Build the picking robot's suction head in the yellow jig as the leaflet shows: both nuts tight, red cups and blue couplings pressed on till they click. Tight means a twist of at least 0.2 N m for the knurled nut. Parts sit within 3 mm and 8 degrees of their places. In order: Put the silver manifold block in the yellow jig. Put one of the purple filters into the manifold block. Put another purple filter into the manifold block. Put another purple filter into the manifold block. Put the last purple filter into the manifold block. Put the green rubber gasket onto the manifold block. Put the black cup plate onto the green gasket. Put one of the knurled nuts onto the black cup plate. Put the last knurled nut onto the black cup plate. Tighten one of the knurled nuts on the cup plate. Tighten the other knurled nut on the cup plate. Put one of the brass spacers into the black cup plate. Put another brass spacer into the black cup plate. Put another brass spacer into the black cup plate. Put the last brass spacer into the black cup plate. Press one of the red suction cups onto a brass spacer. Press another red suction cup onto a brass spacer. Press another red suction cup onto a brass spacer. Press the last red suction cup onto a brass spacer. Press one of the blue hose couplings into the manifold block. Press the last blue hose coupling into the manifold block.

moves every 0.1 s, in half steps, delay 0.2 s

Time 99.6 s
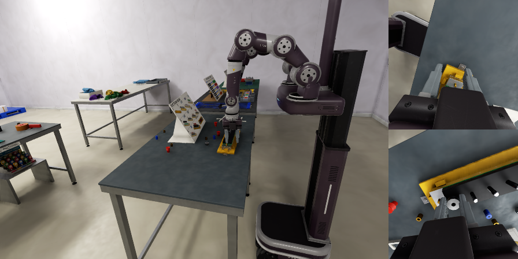C522 R555628571500600500455500411026e582506571 L540620500501600499400501498045e556496498

L442516578501462502500
L442516578501462502500
L444516579502462501500
L442518580502460501500
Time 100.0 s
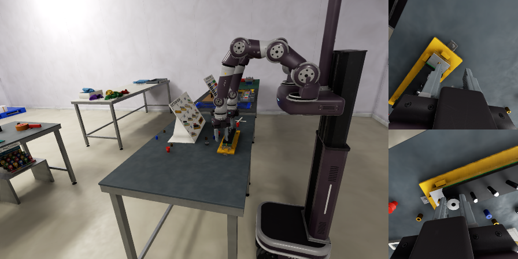C522 R555628571500600500455500411026e582506571 L527624517501600499405500470045e554504508

L442518578501460502500
L448518570501464502500
L457520559501468502500
L473524537503476503500
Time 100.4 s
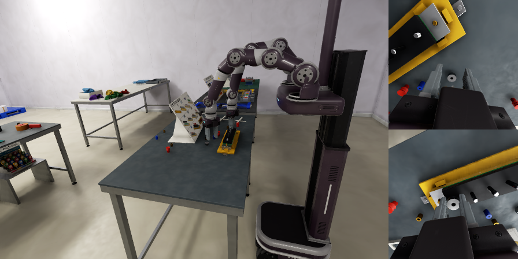C522 R555628571500600500455500411026e582506571 L515628533501600499417500445045e552517516

L488524516503484503500
L497514503501492502500
hold
hold
